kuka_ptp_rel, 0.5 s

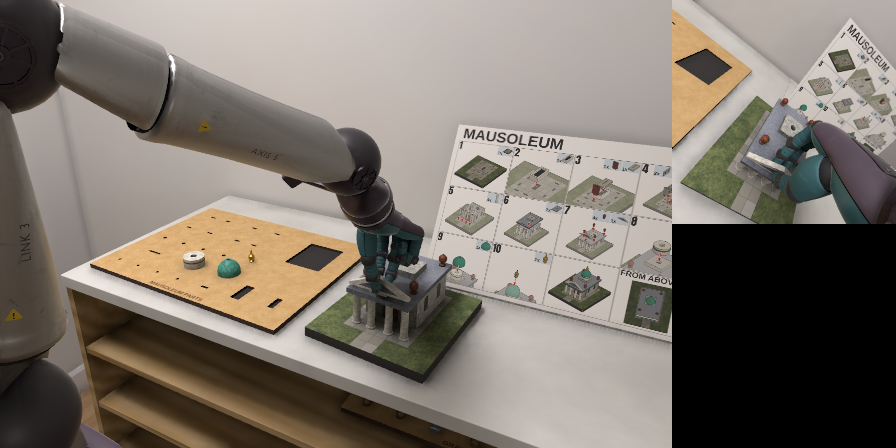R joints 68 12 43 106 9 32 -30, 496 -176 105, -2 -2 -100, 100 -7 -2, 2, tips 16 37 124, 24 54 125, 7 54 125, -10 43 56, -22 42 51. Torso joints 521. Base. Camera -121 -458 486, 79 46 -40, 50 -86 0

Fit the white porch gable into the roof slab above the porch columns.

PTP_REL {A1 -0.41, A2 0.50, A3 -0.24, A4 0.23, A5 -0.44, A6 -0.68, A7 0.25}
GRIP(0.2)
SET_thumb({thumb_x 0.0, thumb_y -5.9, thumb_z 2.5})
SET_index({index_x 1.3, index_y 3.8, index_z 1.3})
SET_middle({middle_x 0.5, middle_y 3.9, middle_z 2.2})
